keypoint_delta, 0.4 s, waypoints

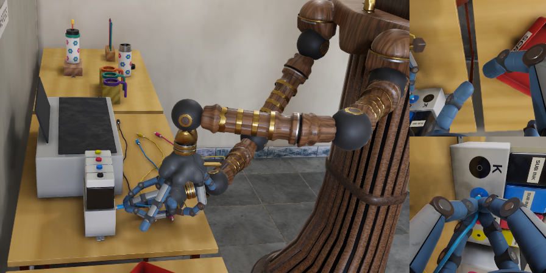R -158 901 1441, -95 24 -21, -32 -69 65, 2, tips 0 -11 179, 11 0 180, 0 11 179, -11 1 179. L 1 788 1251, 0 100 0, 80 0 -60, 26, tips 0 23 163, 146 0 157, 0 -22 163, -144 0 160. Base. Camera 959, 4 41 91, 100 -9 0

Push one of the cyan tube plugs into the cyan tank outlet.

R487507498499498503502504497t500505497i491500495m500491495r509499495 L499500500498501503505501497t500500500i500500500m500499500r497500497 B500500500
